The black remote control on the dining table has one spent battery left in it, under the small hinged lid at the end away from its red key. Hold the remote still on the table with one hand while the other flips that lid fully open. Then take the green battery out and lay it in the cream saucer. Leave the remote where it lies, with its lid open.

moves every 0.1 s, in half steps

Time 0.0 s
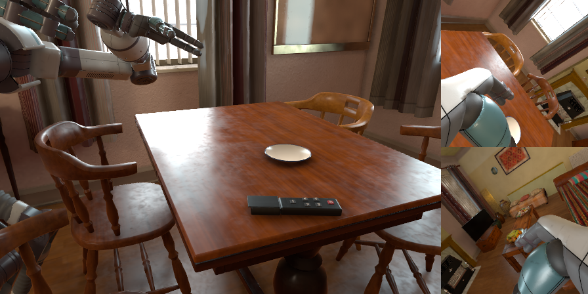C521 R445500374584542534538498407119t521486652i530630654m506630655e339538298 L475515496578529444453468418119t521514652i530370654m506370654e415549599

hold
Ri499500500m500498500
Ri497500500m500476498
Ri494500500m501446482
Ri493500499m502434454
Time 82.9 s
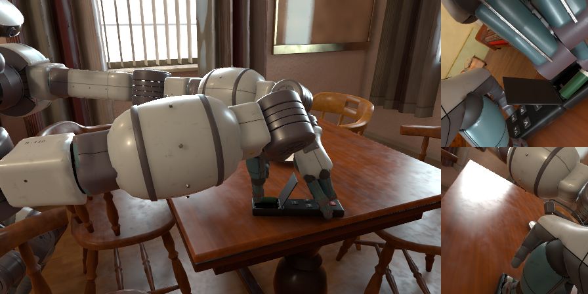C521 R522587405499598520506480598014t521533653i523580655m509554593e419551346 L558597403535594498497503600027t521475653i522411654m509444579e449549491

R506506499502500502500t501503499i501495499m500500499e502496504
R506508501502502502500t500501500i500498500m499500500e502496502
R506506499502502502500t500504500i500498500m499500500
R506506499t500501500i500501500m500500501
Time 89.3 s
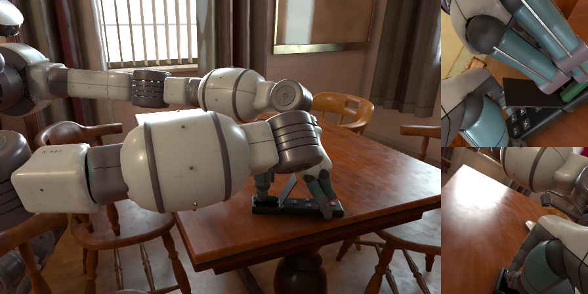C521 R525591408496596526508474596000t521550652i525565653m509556578e422555350 L558597403535594497498504600027t520475653i522411654m509444579e449550491

R502502502t501500500i500501501m500499503
Rt501501500m500499505e498490496
R504502500t500502499i500498499
Rt500504499i500497499
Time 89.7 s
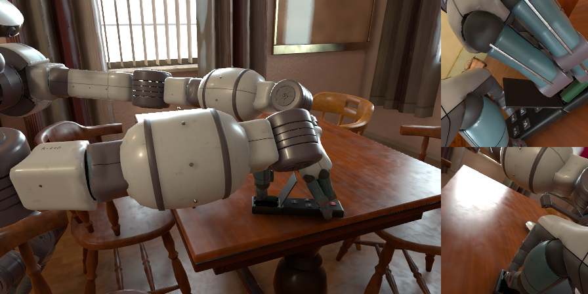C521 R525591408496596526508474596000t521549652i525567654m509555583e422553350 L558597403535594497498504600027t520475653i522411654m509444579e449550491

R504504500t501505499i501496499
Rt501505499i501496499m500500499
Rt500499501i499502501m500500510
R502504498t500492501i498508501m500499509
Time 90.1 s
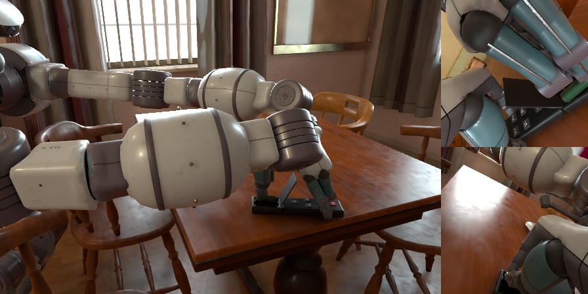C521 R525591408496596526508474596000t521550652i525567654m509554585e422553350 L558597403535594497498504600027t520475653i522411654m509444579e449550491

R502502496t500489501i498511501m500500507
R497502492500502500500t500486500i498512500m500500502
R493500491t500489500i499510500
R489500487500504500500
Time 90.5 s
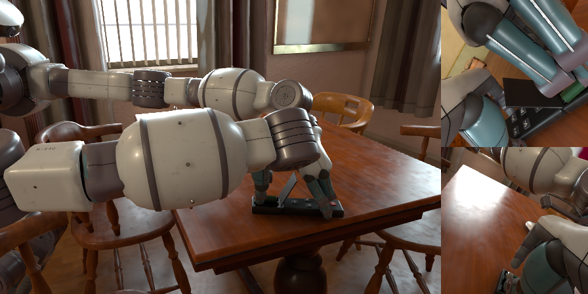C521 R524590407496597526509474596011t521535653i523580655m509554593e420553348 L558597403535594497498504600027t520475653i522411654m509444579e449550491

R487500485
R486502481502504502500
R486504483
R488508483500504502500
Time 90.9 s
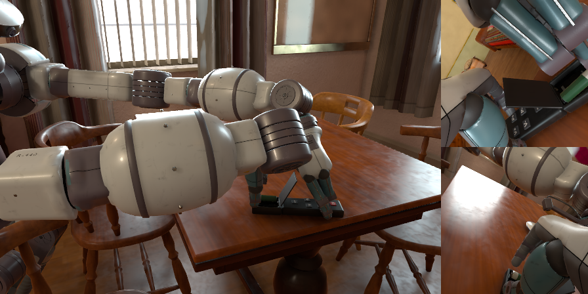C521 R520589404497596527511474596015t521533653i523583655m509554593e417554343 L558597403535594497498504600027t520475653i522411654m509444579e449550491

R493510489500502500500
R497514492
R500518496
R502520498
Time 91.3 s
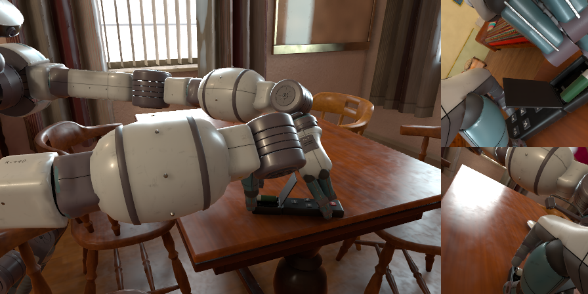C521 R519591403497596527512474596015t521533653i523583655m509554593e415555340 L558597403535594497498504600027t520475653i522411654m509444579e449550491

R504518498
R504516500
R504514500
hold
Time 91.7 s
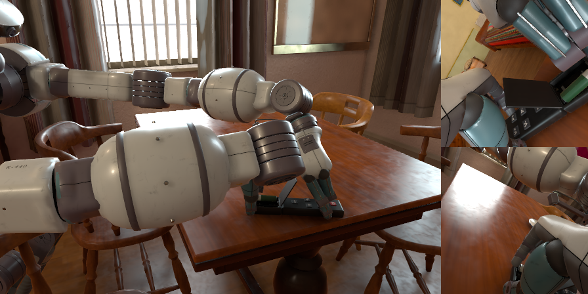C521 R519594403497596527512474596015t521533653i523583655m509554593e414556340 L558597403535594497498504600027t520475653i522411654m509444579e449550491

hold
R504506500
hold
hold
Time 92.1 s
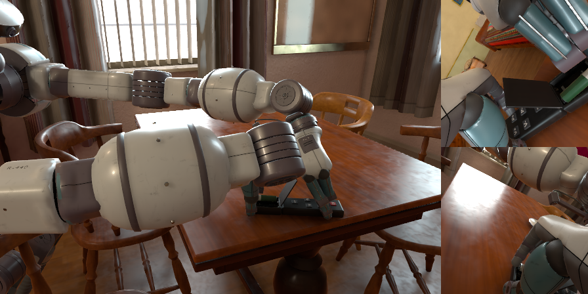C521 R519594403497596527512474596015t521533653i523583655m509554593e415556340 L558597403535594497498504600027t520475653i522411654m509444579e449550491

R504506500
R508506499
R510506501
R512506501
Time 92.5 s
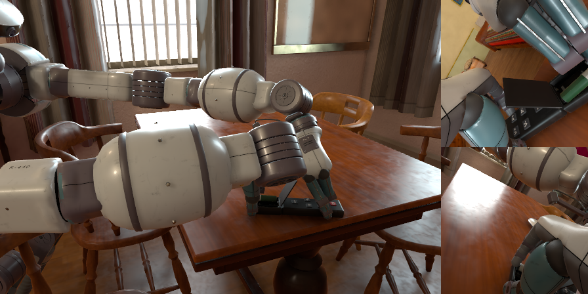C521 R519594403497596527512474596015t521533653i523583655m509554593e415556341 L558597403535594497498504600027t520475653i522411654m509444579e449550491

R512506499
R512506497
R510506497i499501500
hold
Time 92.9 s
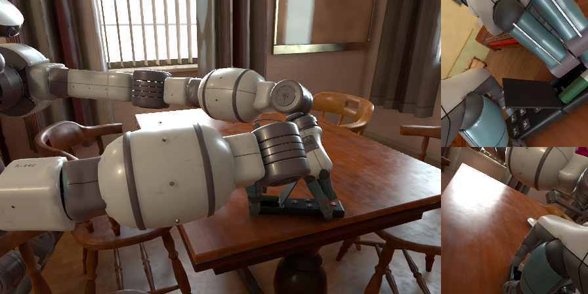C521 R520594403497596527512474596015t521533653i524583655m509554593e416556343 L558597403535594497498504600027t519475653i522411654m509444579e449550491

hold
R508504499i498501501
R508502499
R508500499
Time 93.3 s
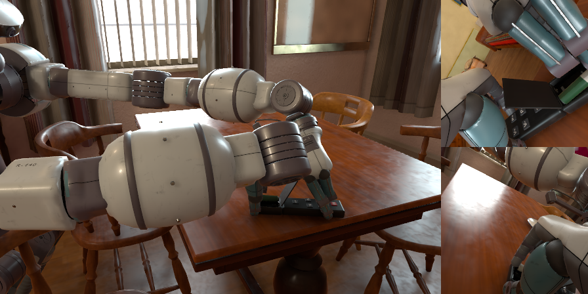C521 R521594403497596527512474596015t521532653i523583655m509554593e416556343 L558598403535594497498504600027t519475653i522411654m509444579e449550491

R508498499i498501500
R508498499
R508498499
R508498499
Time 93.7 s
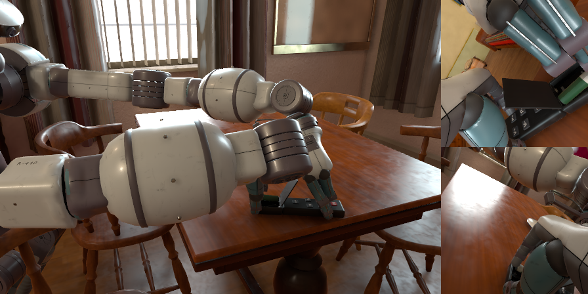C521 R521593403497596527512474596016t521532653i523583655m509554593e417556343 L558598403535594497498504600027t519475653i522411654m509444579e449550491

hold
R506500499
hold
Ri498501499
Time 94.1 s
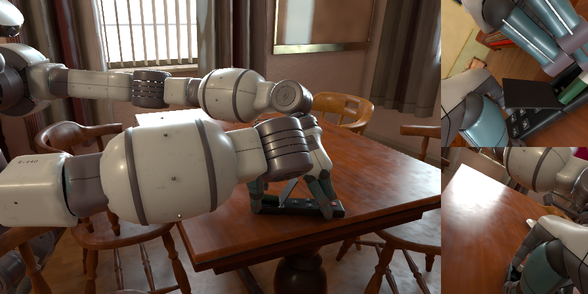C521 R521592403497596527512474596016t521532653i523583655m509554593e417556343 L558598403535594497498504600027t519475653i522411654m509444579e449550491

hold
hold
R506502497
R504500498
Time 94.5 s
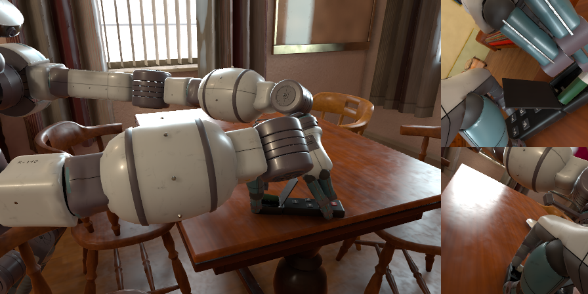C521 R521592403497596527512474596016t521532653i523584655m509554593e417556343 L558598403535594497498504600027t519475653i522411654m509444579e449550491

R502500498
R498502498i499500500e493492491 Lt507469492
R496504498
R496504498i499499500
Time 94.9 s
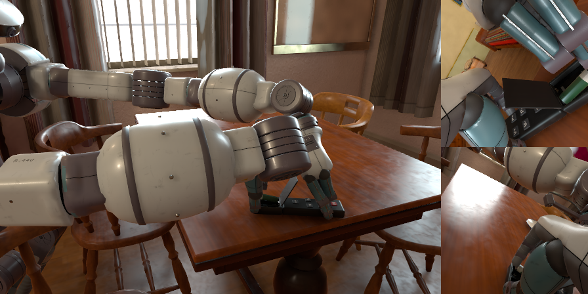C521 R520591402497596526512474596016t521532653i523584655m509554593e416554342 L558598403535594497498504600027t519475653i522411654m509444579e449550491

R496506500i500499500
R496506498
R494506499
R494506499
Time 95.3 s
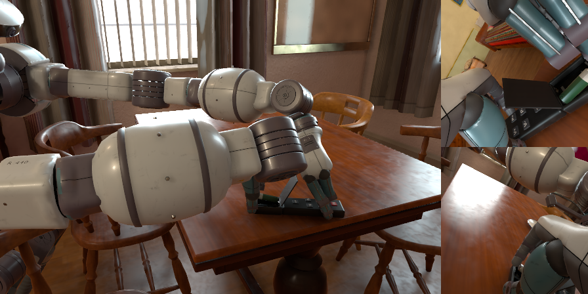C521 R519592402497596526512474596016t521532653i523584655m509554593e415555340 L558598403535594497498504600027t519475653i522411654m509444579e449550491

R498504500
hold
hold
hold
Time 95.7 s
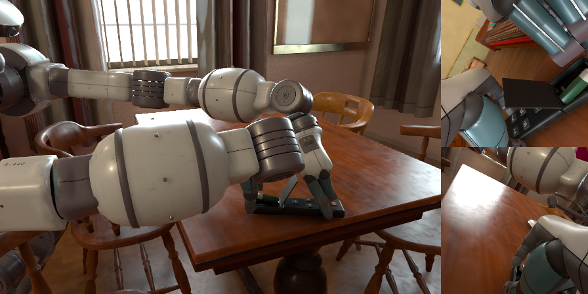C521 R518592403497596527512474596016t521532653i523583655m509554593e414555340 L558598403535594497498504600027t519475653i522411654m509444579e449550491

hold
R502502500
hold
hold
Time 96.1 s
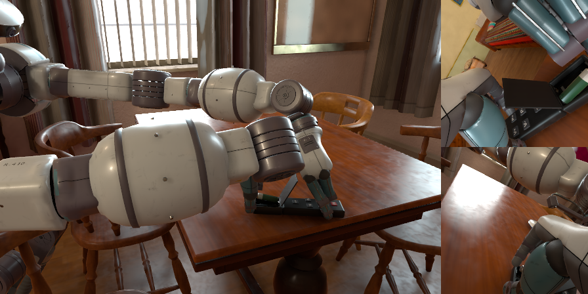C521 R518592403497596527512474596016t521532653i523583655m509554593e414555340 L558598403535594497498504600027t519475653i522411654m509444579e449550491

hold
R504498502t500501500i500499500
R504492504500502500500t500504500i500495500
R505490512502504500500
